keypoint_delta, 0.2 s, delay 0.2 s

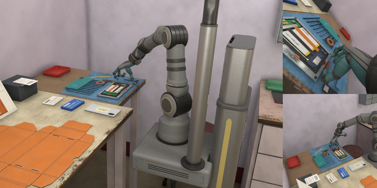R -73 559 1485, 0 100 -4, -95 1 30, 31, tips 13 10 91, 13 70 92, 6 37 63. Base. Camera 581, 1 39 92, 100 -3 0

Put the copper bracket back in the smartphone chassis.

R506505512503499500495499503t499500501i500500500m500500500 B500500500
